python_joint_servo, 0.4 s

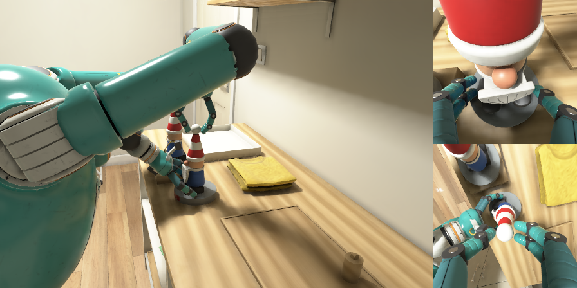R joints 128 36 -82 89 -67 88 -72, 444 41 220, -1 0 -100, 88 -47 -1, 29, tips 0 -24 145, 12 23 146, -12 22 146. L joints 96 47 -97 139 -159 87 13, 428 45 41, 70 -20 -68, -33 -94 -7, 91, tips 0 55 146, 12 -54 147, -12 -54 147. Torso joints 436. Base. Camera 43 -727 499, 49 80 -35, 86 -51 3
right.servo_j([2.237, 0.625, -1.439, 1.545, -1.174, 1.535, -1.263])
right.gripper.move(0.029)
right.move_thumb(0.000, -0.024, 0.145)
right.move_index(0.012, 0.023, 0.146)
right.move_middle(-0.012, 0.022, 0.146)
left.servo_j([1.682, 0.824, -1.696, 2.421, -2.782, 1.513, 0.221])
left.gripper.move(0.091)
left.move_thumb(0.000, 0.055, 0.146)
left.move_index(0.012, -0.054, 0.147)
left.move_middle(-0.012, -0.054, 0.147)
torso.move(0.436)
base.move(0.000, 0.000, 0.000)

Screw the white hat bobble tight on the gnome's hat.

right.servo_j([2.170, 0.614, -1.337, 1.547, -1.248, 1.611, -2.074])
right.move_thumb(0.000, -0.023, 0.145)
right.move_index(0.012, 0.022, 0.146)
left.servo_j([1.678, 0.816, -1.706, 2.407, -2.775, 1.512, 0.215])
left.gripper.move(0.090)
left.move_thumb(0.000, 0.055, 0.145)
left.move_middle(-0.012, -0.052, 0.147)
